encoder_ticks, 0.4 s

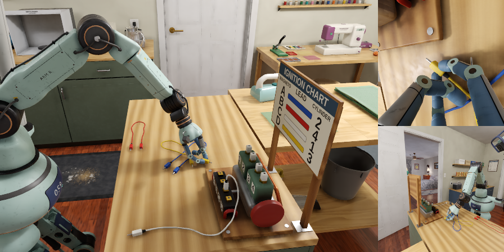R joints -13 44 94 -65 32 -69, 614 30 880, 41 -37 -83, -62 56 -55, 18, tips 0 28 103, 11 -2 144, -12 -2 144. Torso joints 292. Base. Camera 452 -806 1514, 11 86 -50, 99 -13 -1
1899,2548,3116,1308,2408,1257,18,0,28,103,11,-2,144,-12,-2,144,292,0,0,2048

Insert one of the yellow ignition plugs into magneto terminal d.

1905,2534,3130,1303,2389,1281,21,0,28,103,-13,-4,130,13,-4,131,292,0,0,2048
